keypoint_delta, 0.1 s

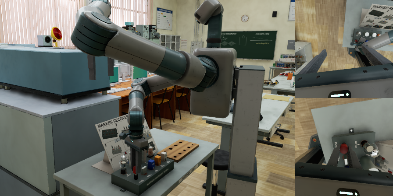R -45 601 1114, 0 100 0, -62 0 78, 27. L -183 130 1022, 0 100 0, 37 0 93, 128. Base. Camera 709, 0 21 98, 100 -2 0

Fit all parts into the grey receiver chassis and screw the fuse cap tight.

R501506501491500509506500491 L500500499 B500500500
